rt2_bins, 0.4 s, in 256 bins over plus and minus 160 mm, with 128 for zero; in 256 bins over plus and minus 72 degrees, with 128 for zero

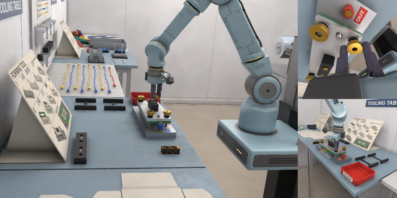R 463 -135 91, 0 0 -100, -76 -65 0, 26. Base. Camera 748 1255 480, -18 -94 -27, -98 17 7

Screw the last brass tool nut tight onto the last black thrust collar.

0 130 120 128 128 128 42 255 128 128 128
